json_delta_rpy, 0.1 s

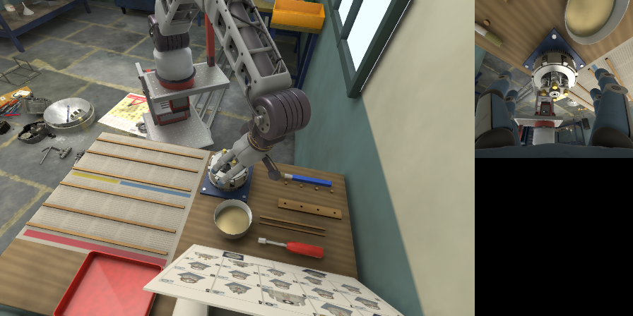R 897 20 143, -34 -6 -94, 17 -98 0, 126, tips 19 -75 146, 18 74 147, -18 73 147, -18 -74 147. Camera 1223 -175 626, -56 31 -77, 43 90 5

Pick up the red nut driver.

{"arm": {"position": {"x": 0.8, "y": 0.8, "z": 1.0}, "rotation": {"roll": 0.4, "pitch": -0.3, "yaw": 0.5}, "thumb": {"thumb_x": 0.1, "thumb_y": 4.7, "thumb_z": 1.1}, "index": {"index_x": 0.0, "index_y": -1.5, "index_z": -0.3}, "middle": {"middle_x": 0.0, "middle_y": -1.7, "middle_z": 0.3}, "ring": {"ring_x": 0.0, "ring_y": 1.6, "ring_z": 0.3}}}
